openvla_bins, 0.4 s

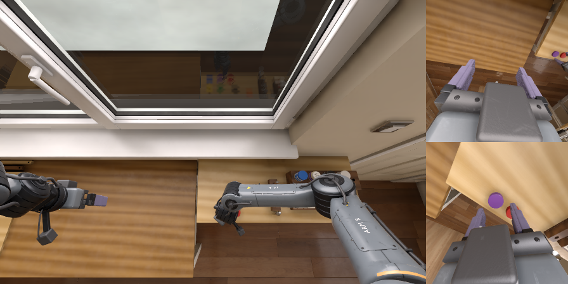R 50 324 858, 1 36 93, 65 -71 27, 57. L -388 182 573, 0 36 93, 100 0 0, 94. Base. Head 0 69. Camera 986, 0 -36 -93

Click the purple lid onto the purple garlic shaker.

127 131 132 128 128 128 154 128 128 128 128 128 128 255 128 128 128 128 128
